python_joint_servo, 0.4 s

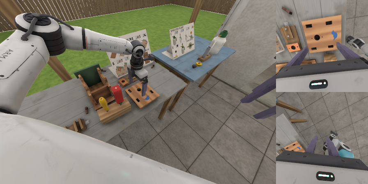R joints 131 59 -108 116 -63 97 127, 368 -264 327, 0 0 -100, -95 -32 0, 40. L joints 98 25 -115 81 -79 70 16, 525 147 103, 0 0 -100, -59 -81 0, 128. Torso joints 383. Base. Head 17 52. Camera 142 22 565, 59 18 -78, 29 -96 0
right.servo_j([2.293, 1.034, -1.884, 2.024, -1.107, 1.701, 2.211])
right.gripper.move(0.040)
left.servo_j([1.713, 0.442, -2.007, 1.414, -1.375, 1.230, 0.276])
left.gripper.move(0.128)
torso.move(0.383)
base.move(0.000, 0.000, 0.000)
head.move(0.299, 0.902)

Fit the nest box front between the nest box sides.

right.servo_j([2.294, 1.034, -1.883, 2.023, -1.106, 1.701, 2.212])
left.servo_j([1.626, 0.283, -2.007, 1.316, -1.404, 1.179, 0.354])
head.move(0.298, 0.902)
